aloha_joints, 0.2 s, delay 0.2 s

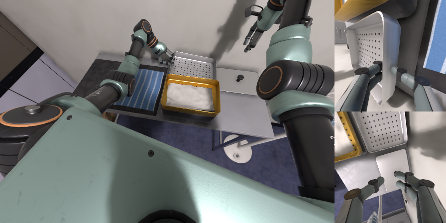R joints 82 -10 37 -3 -111 9, 712 -130 1077, 14 0 -99, 99 0 14, 24, tips 0 -21 145, 12 20 146, -12 20 147. L joints 51 14 52 49 -99 -79, 676 227 895, 14 -62 -77, -16 75 -64, 0, tips 0 8 142, 12 -8 147, -12 -8 147. Torso joints 652. Base. Camera 115 25 1393, 42 17 -89, 37 -93 0
[0.897, 0.252, 0.907, 0.859, -1.721, -1.378, 0.00, 0.000, 0.008, 0.142, 0.012, -0.008, 0.147, -0.012, -0.008, 0.147, 1.428, -0.183, 0.644, -0.058, -1.930, 0.159, 0.19, 0.000, -0.021, 0.145, 0.012, 0.020, 0.146, -0.012, 0.020, 0.147, 0.652, 0.000, 0.000, 0.000]

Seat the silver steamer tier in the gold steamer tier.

[0.966, 0.277, 1.055, 0.921, -1.878, -1.223, 0.00, 0.000, -0.010, 0.133, 0.012, 0.015, 0.134, -0.012, 0.015, 0.134, 1.426, -0.183, 0.649, -0.059, -1.933, 0.159, 0.19, 0.000, -0.021, 0.145, 0.012, 0.020, 0.146, -0.012, 0.020, 0.147, 0.652, 0.000, 0.000, 0.000]
